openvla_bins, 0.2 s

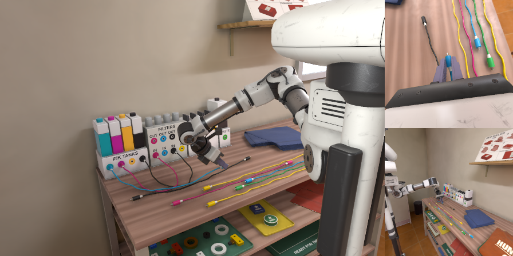R 122 146 1078, 63 57 54, 50 23 -83, 13. Base. Camera 532, -6 -95 -31

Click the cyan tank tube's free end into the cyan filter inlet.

112 114 132 126 100 120 0 128 128 128
